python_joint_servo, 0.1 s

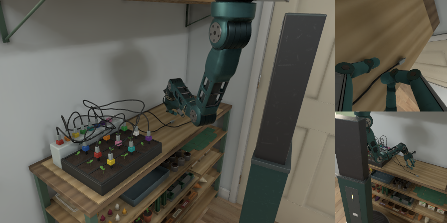R joints 39 12 96 -1 -72 114, 382 -359 926, -20 -61 -77, -92 -15 35, 29, tips 0 -34 152, -11 -6 132, -19 11 152. Torso joints 774. Base. Camera -101 779 1476, 41 -82 -41, -89 -46 3
arm.servo_j([0.680, 0.202, 1.677, -0.013, -1.261, 1.982])
arm.gripper.move(0.029)
arm.move_thumb(0.000, -0.034, 0.152)
arm.move_index(-0.011, -0.006, 0.132)
arm.move_middle(-0.019, 0.011, 0.152)
torso.move(0.774)
base.move(0.000, 0.000, 0.000)

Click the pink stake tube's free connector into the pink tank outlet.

arm.servo_j([0.560, 0.211, 1.644, -0.090, -1.218, 2.126])
arm.move_thumb(0.000, -0.034, 0.151)
